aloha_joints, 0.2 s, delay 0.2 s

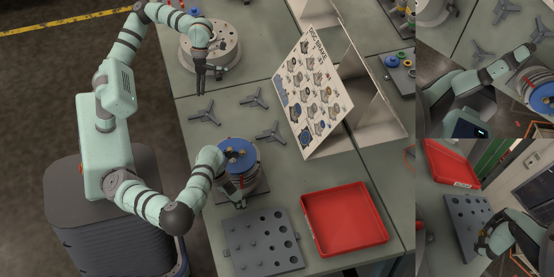R joints 140 84 -122 135 -135 111 -84, 426 -304 988, 0 0 -100, 48 -88 0, 6, tips 15 25 90, 15 51 91, 5 37 55. L joints 113 78 -74 108 -71 100 -69, 419 112 1112, -21 -89 -41, 9 -44 89, 71, tips 101 -4 42, 19 -89 104, 4 -85 108. Torso joints 181. Base. Camera 246 -1158 2545, 8 59 -80, 97 -23 -7
[1.971, 1.363, -1.291, 1.893, -1.243, 1.743, -1.208, 0.88, 0.101, -0.004, 0.042, 0.019, -0.089, 0.104, 0.004, -0.085, 0.108, 2.438, 1.462, -2.131, 2.354, -2.358, 1.940, -1.464, 0.07, 0.015, 0.025, 0.090, 0.015, 0.051, 0.091, 0.005, 0.037, 0.055, 0.181, 0.000, 0.000, 0.000]

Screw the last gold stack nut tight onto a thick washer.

[1.971, 1.363, -1.291, 1.892, -1.244, 1.743, -1.208, 0.89, 0.101, -0.004, 0.042, 0.019, -0.090, 0.104, 0.004, -0.086, 0.107, 2.511, 1.507, -1.981, 2.382, -2.232, 1.646, -1.907, 0.00, 0.015, 0.028, 0.089, 0.016, 0.048, 0.090, 0.005, 0.037, 0.055, 0.181, 0.000, 0.000, 0.000]
